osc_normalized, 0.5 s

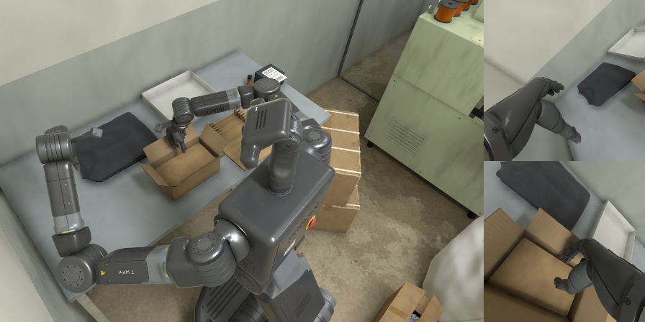R 518 -133 948, -34 5 -94, 93 -14 -34, 40, tips 15 19 124, 24 74 125, 7 75 125, -10 40 66, -21 39 60. L 573 231 1207, 18 -9 -98, -92 34 -20, 96, tips 15 12 123, 21 -106 124, 4 -106 125, -13 -107 122, -28 -104 102. Base. Camera -232 467 2049, 37 -51 -78, -77 -63 5

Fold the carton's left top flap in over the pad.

[-0.002, -0.001, 0.231, 0.000, 0.000, 0.000, 0.16, 0.000, 0.000, 0.000, 0.000, 0.000, 0.000, 0.000, 0.000, 0.000, 0.000, 0.000, 0.000, 0.000, 0.000, 0.000, 0.000, 0.000, 0.000, 0.000, 0.000, 0.000, -1.00, 0.000, 0.000, 0.000, 0.000, 0.000, 0.000, 0.000, 0.000, 0.000, 0.000, 0.000, 0.000, 0.000, 0.000, 0.000, 0.000, 0.000, 0.000]
